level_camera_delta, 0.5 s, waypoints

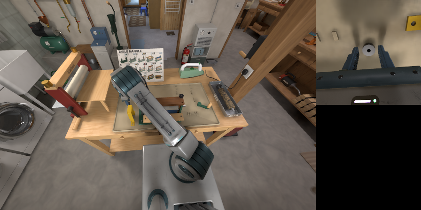R -250 703 541, -1 100 0, 7 0 -100, 42. Base. Camera 740, 0 81 59, 100 0 0

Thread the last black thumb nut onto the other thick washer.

R500512500501500500500 B500500500
